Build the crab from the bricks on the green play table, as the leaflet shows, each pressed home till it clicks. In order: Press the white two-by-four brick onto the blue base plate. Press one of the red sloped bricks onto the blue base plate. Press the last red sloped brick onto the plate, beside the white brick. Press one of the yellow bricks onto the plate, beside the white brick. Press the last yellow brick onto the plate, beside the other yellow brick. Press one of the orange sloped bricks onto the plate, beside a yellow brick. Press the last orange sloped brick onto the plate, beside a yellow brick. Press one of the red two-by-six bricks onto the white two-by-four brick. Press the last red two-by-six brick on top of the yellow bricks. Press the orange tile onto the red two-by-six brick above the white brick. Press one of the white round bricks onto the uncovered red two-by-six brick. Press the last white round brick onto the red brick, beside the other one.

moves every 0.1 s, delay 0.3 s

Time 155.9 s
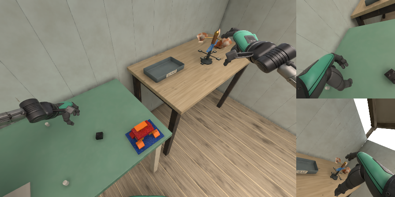C546 R583562381501574567502433574096t515488623i524606624m507606625r490540566l478539560e613564255 L404632346500600500502500400042t515482624i524425625m507425625r490460566l479460560e373544254 E500543

L447501504500510500500
L451503504500510500500
L456507504500509500500e505507512
L465511503501508500500
L475513503501505500500
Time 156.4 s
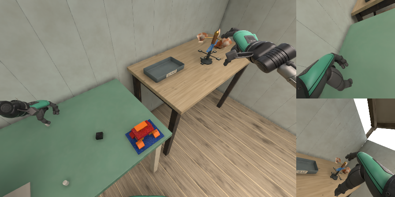C546 R583562381501574567502433574096t515488623i524606624m507606625r490540566l478539560e613564255 L375632348500600500485500401042t515482624i524425625m507425625r490460566l479461560e372542251 E500543

L485515501500503500500
L493512501
L498509500
hold
hold
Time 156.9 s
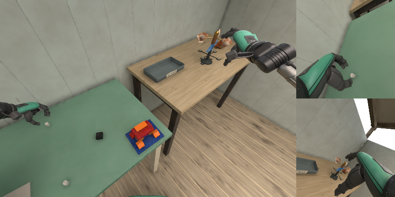C546 R583562381501574567502433574096t515488623i524606624m507606625r490540566l478539560e614564255 L361638350500600500475500403042t515482624i524425625m507425625r490460566l479461560e375548258 E500543

hold
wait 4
L500504500t500496500i500504500m500504500
L500508500
L501512500t500496500i500504500m500504500
L501513500t500497500i500504500m500504500
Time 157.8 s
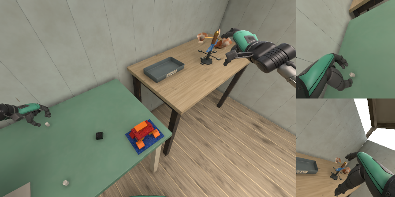C546 R583562381501574567502433574096t515488623i524606624m507606625r490540566l478539560e613564255 L361640350500600500476500403042t515482624i524425625m507425625r490460566l479461560e376550259 E500543

L501513500t500497500i500504500m500504500
L500510500t499497500i500504500m500504500
L500508500500501500500t499497500i500504500m500504500
L499504500t500497500i500504500m500504500
L501502500t500496500i500504500m500504500
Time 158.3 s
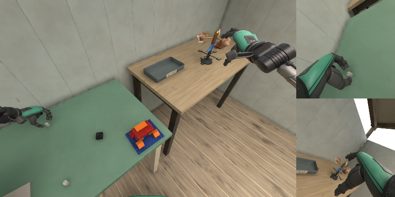C546 R583562381501574567502433574096t515488623i524606624m507606625r490540566l478539560e613564255 L361645350500600500476500403030t516477624i524431625m507432625r490460566l479461560e378554261 E500543

Lt500496500i500505500m500504500
Lt500496500i500505500m500504500
Lt500496500i500505500m500505500
Lt500496500i500505500m500505500
Lt500496500i500505500m500505500
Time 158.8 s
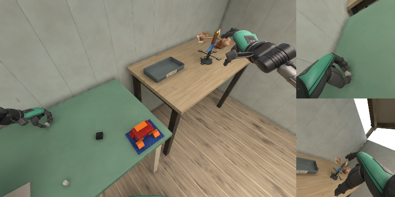C546 R583562381501574567502433574096t515488623i524606624m507606625r490540566l478539560e613564255 L361648350500600500475500403019t515471624i524437625m507438625r490460566l479461560e379555262 E500543

L500499500t500501500i500505500m500499500
L500494500i500505500
L501488499t500496499i500501499m500503499
L505477498500502500500t501490498i499503498m499506498r500500498l500499499
L513468497500504500500r500500497l501500497
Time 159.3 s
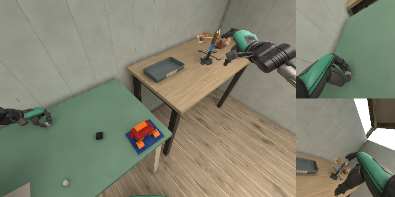C546 R583562381501574567502433574096t515488623i524606624m507606625r490540566l478539560e613564255 L361648350500600500475500403010t515469625i524445626m507442626r490460566l479461560e379555261 E500543

L527465495500509500500t500490498i499503499m499506498l501499497
L540469493500514500500t500490497i499504499m500507497r500500497
L550480491500517499500t500489497m500508497r500500497l501500498
L554489490500518499500t500487496i499505498m500509496l500500498
L556496490500519499500r500500497l500500498e499494500
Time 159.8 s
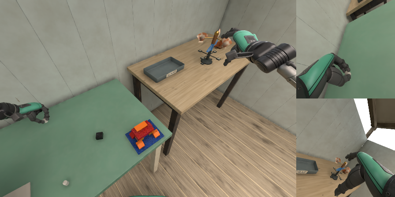C546 R583562381501574567502433574096t515488623i524606624m507606625r490540566l478539560e614564255 L367636349500600500469500405007t516467624i523447625m506442626r490460564l479461557e374547255 E500543

L556497491500519500500l500500498e500496503
L557497491500519500500t500489496i499502499m499508496r500500497l500499498
L557498489499519499500t500490497m499507497l500499498
L556497490500519499500t499491497i499502499r499499498l500499498
L555497490500519499500m500507497
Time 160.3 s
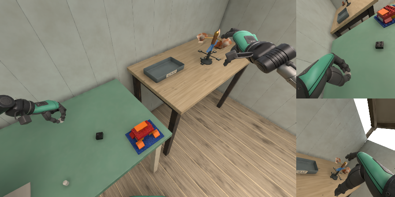C546 R583562381501574567502433574096t515488623i524606624m507606625r490540566l478539560e613565255 L394630344499600501440500420006t515467624i523448624m506443626r491460560l479460554e372542252 E500543

L556497490500519500500l500499499
L556497490500519500500r500499499
L556497490500519500500
L556497490500519499500e511506523
L556497491500519499500i500501500r500498499
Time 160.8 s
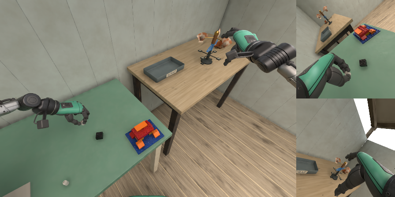C546 R583562381501574567502433574096t515488623i524606624m507606625r490540566l478539560e614564255 L423629338500600500417500444007t515467624i523447624m506443626r490459557l478459551e374545256 E500543

L555497491500518500500
L555498490500518500500
L556497490500519500500
L555497490500519500500e525508531
L552499491500518500500e527507531
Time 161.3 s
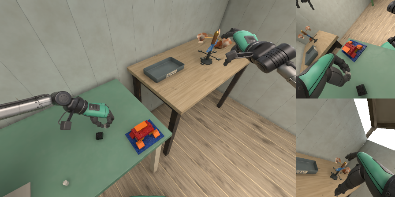C546 R583562381501574567502433574096t515488623i524606624m507606625r490540566l478539560e613564255 L452628332500600500403500475007t515467624i523447625m506443626r490457556l478458551e380549268 E500543

L546502492500515499500e527508527
L540506493500513499500
L531508495500510499500
L522511496500508500500
L512511497
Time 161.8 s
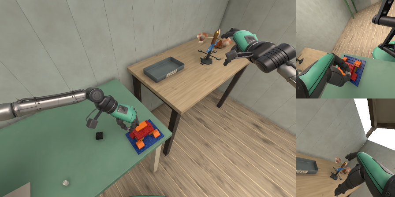C546 R583562381501574567502433574096t515488623i524606624m507606625r490540566l478539560e613564255 L479627327500600500400500507007t515467624i523447625m506443626r490457556l478458551e393553283 E500543

L504509499
hold
Lt498491497m500508496
hold
hold
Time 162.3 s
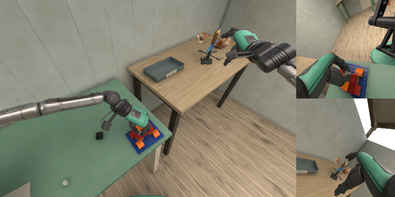C546 R583562381501574567502433574096t515488623i524606624m507606625r490540566l478539560e613564255 L489632325500600500402500518007t515467624i523447625m506443626r490457556l478458551e401558288 E500543

hold
hold
hold
L502502501501500496500
L504504503501500494500
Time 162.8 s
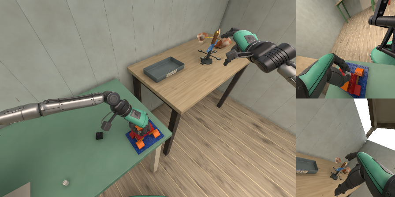C546 R583562381501574567502433574096t515488623i524606624m507606625r490540566l478539560e613564255 L489633325500600500402500518007t514467624i523447625m507443626r490457556l478458551e401558288 E500543

L503506502501500495500
L501506501
L500506500
L500505500
hold
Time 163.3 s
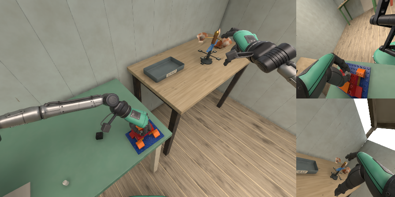C546 R583562381501574567502433574096t515488623i524606624m507606625r490540566l478539560e613564255 L491634326506600501402506518007t514467624i523447625m507443626r490457556l478458551e401560287 E500543

hold
Lt500489497m499509496
hold
Lm499510495
Lt500487496i500502499
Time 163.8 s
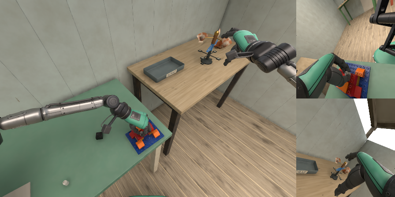C546 R583562381501574567502433574096t515488623i524606624m507606625r490540566l478539560e613564255 L491636326506600502402506518007t514467624i523447625m507442626r490457556l478458551e402561286 E500543

Lm499511495
hold
hold
L499500500
L499499500
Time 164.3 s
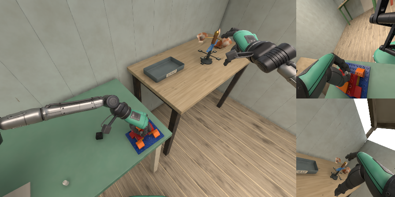C546 R583562381501574567502433574096t515488623i524606624m507606625r490540566l478539560e613564255 L491636326506600502402506518006t514466624i524448624m505443625r490457556l478458551e401561286 E500543

L499500500
L500501500
hold
hold
hold
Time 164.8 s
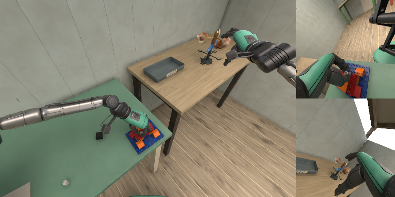C546 R583562381501574567502433574096t515488623i524606624m507606625r490540566l478539560e613564255 L490636326506600502402506518006t515466624i524448624m505443625r490457556l478458551e401561286 E500543

hold
hold
Lt499487496i499500500m500511494
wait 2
L500502500t499484495i500503499m500512493
L500505500m500513493
L501506500
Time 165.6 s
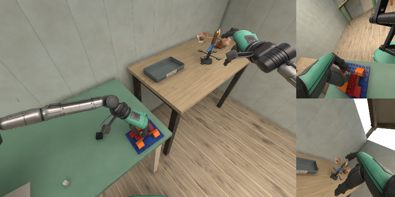C546 R583562381501574567502433574096t515488623i524606624m507606625r490540566l478539560e613564255 L490636326506600502402506518006t515466624i523447625m505443625r490457556l478458551e401561286 E500543

L501507500
Lt499484494i499501499
hold
hold
L500503500t499492498i500501500m501507497
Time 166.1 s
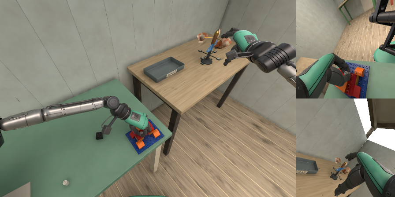C546 R583562381501574567502433574096t515488623i524606624m507606625r490540566l478539560e614564255 L491638327506600502402506518005t515466624i524449624m505443624r490457556l478458551e402562286 E500543

L500501500500500500500t500500501m500500501
L500500500t500501500i500499500m500499500
L500498500t500501500i500498500m499499500
L500494500t500502499i500497500m500498499
L499487499i500497500m500498499
L494479496500503500500t500509500i501487501m500491500r500502504l500502502e491488499
L486475491500506500500t500513501i501482501m501486501r500501503l501503503e485485495
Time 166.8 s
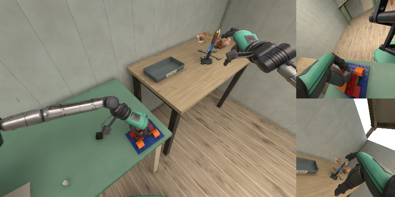C546 R583562381501574567502433574096t515488623i524606624m507606625r490540566l478539560e613564255 L490637326506600502402506518008t515468624i523447624m505441625r490457556l478458551e402562286 E500543

L473479483500511500500i500483501m501487501r500502507l500502505e479486488
L461487476499516501500t500506500
L455495472499519501500m501497500r500500504l500500502
L454500471499520501500r500500502l501500502
L454502471500520501500i500499500r500500502
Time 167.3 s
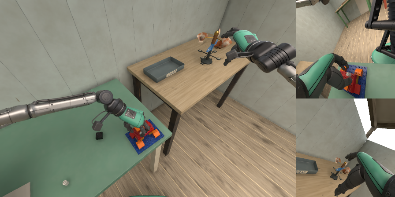C546 R583562381501574567502433574096t515488623i524606624m507606625r490540566l478539560e613564255 L485628323506600502404506526036t515480625i524429625m505428625r490459560l479461554e395556284 E500543

L455503472500520502500l500500502
L455503471499520502500r500501502l500500502e484489481
L454503471499519502500
L454502472500519501500
L454503471500520501500
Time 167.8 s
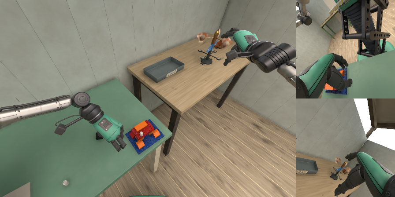C546 R583562381501574567502433574096t515488623i524606624m507606625r490540566l478539560e613564255 L461627309505600501418504557042t515482624i524425625m506425625r490459565l479461558e384553272 E500543

L454503471500520502500
L455503471500519502500
L456505472500519501500
L457507473500518501500
L463511476500516501500
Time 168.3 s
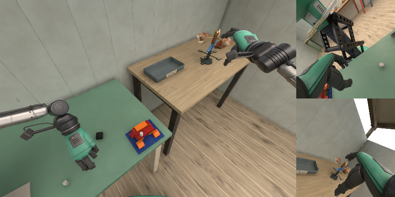C546 R583562381501574567502433574096t515488623i524606624m507606625r490540566l478539560e614564255 L437628294502600500442501581042t515482624i524425625m506425625r490460566l479461559e376547260 E500543

L469515480500514502500
L479518487499510501500
L487518492499505501500
L495515496500502501500
L499510499
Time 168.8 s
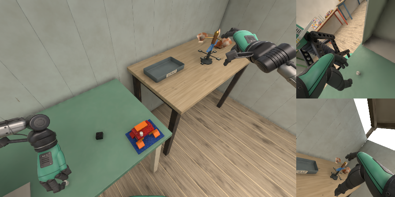C546 R583562381501574567502433574096t515488623i524606624m507606625r490540566l478539560e614564255 L417633282501600501468500595042t515482624i524425625m506425625r490460566l479461559e371543249 E500543

L500504500500500500500
L500501500
hold
hold
hold
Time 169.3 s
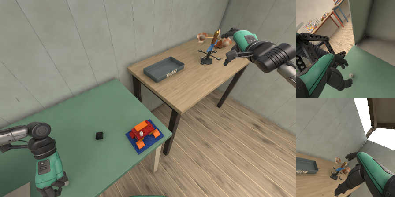C546 R583562381501574567502433574096t515488623i524606624m507606625r490540566l478539560e613564255 L413640280500600500473500596042t515482624i524425625m506425625r490460566l479461559e372544250 E500543

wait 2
L501504501t500495500i500505500m500505500
L502509501
L502513501i500505500m500505500
L502514501t500496500i500505500m500505500
L501513500i500505500m500505500
L501512499t500496500i500505500m500505500
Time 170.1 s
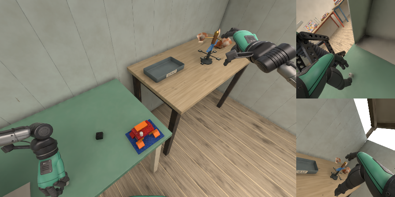C546 R583562381501574567502433574096t515488623i524606624m507606625r490540566l478539560e613564255 L414642280500600500473500596033t515478624i524429625m506429625r490460566l479461559e372545251 E500543

L500508500t500496500i500505500m500505500e502501506
L500505500t500496500i500505500m500505500
Lt500496500i500505500m500505500
Lt500496500i500505500m500505500
L500500500t500496500i500505500m500505500
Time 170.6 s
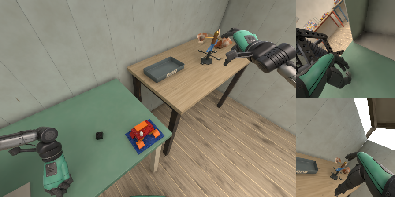C546 R583562381501574567502433574096t515488623i524606624m507606625r490540566l478539560e613564255 L414648280500600500473500596021t515473624i524437625m506437625r490460566l479461559e374548254 E500543

Lt500496500i500506500m500505500
Lt499500500i500506500m500501500
Lt500501500i500506500
L500499500t500494498i499502499m500504498r500500499
L500495500t501488497i499502498m500506498r500500497l500500498
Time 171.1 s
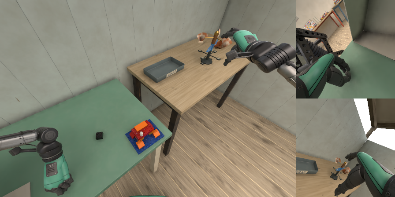C546 R583562381501574567502433574096t515488623i524606624m507606625r490540566l478539560e613564255 L414648280500600500473500596010t515468625i524444626m506443626r490460566l479461559e374548255 E500543

L501488500t501487497i499502498m500506498l501500497
L503477502i499504498r500500497
L507467505m499507497r500500497l501499497
L516462511m499508496r500500497
L527464517500499500500t501488496i499505498r500500497l500500498
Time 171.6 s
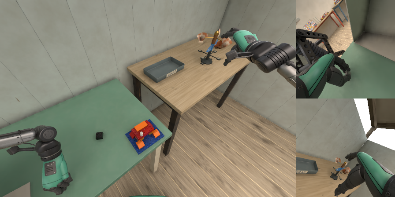C546 R583562381501574567502433574096t515488623i524606624m507606625r490540566l478539560e614564255 L415645280500600500473500596007t515467624i524446625m507443626r490460564l479461557e373547254 E500543

L537473524500498500500t501486496i499506498m500509496r500500497l500500498
L543485528500497500500t501486495l500500498
L546494530500495500500t500490497i499504499m500507497r500499498l500499498
L546497531500492500500e521512538
L546498530500490500500r499499498l500499499
